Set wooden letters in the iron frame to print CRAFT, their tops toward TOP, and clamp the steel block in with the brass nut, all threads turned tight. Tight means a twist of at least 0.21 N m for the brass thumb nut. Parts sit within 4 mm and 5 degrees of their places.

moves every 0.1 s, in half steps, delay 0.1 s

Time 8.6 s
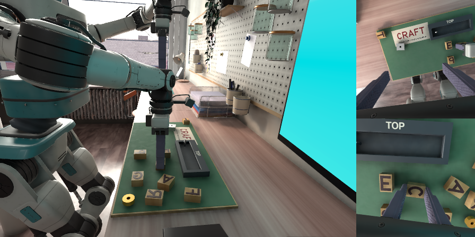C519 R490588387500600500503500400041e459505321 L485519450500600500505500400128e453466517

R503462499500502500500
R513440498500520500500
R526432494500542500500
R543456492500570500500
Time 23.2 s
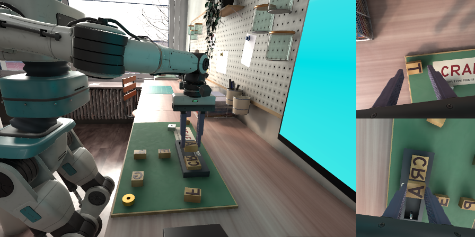C519 R514577398500600500401500486041e468503339 L515579492500600500517500402058e451496529

R498534504
R497540501
R499536497
R501526498
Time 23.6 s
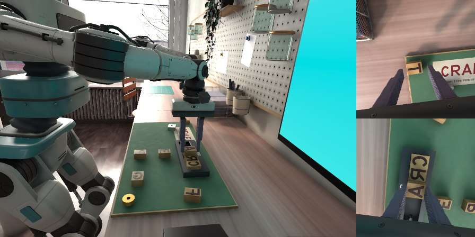C519 R514582398500600500401500487041e468505340 L515579493500600500517500402058e451496529

R501514498500500500517
hold
hold
hold
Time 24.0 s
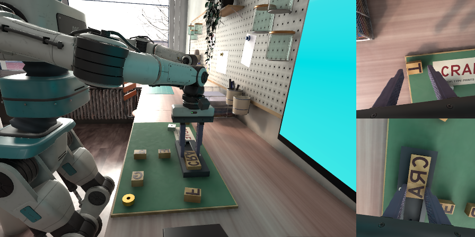C519 R514586398500600500401500487041e467507340 L515579493500600500517500402058e451496529

hold
hold
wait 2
R500486500
R500470496
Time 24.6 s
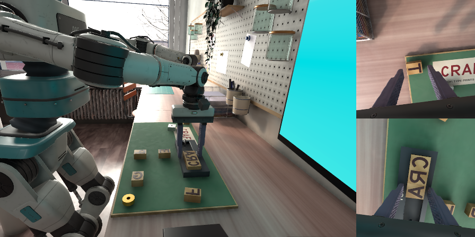C519 R514586398500600500401500487058e467507340 L515579493500600500517500402058e451496529

R499460472500504500500
R500460443500508500500
R501476416500512500500
R501494398500516500500
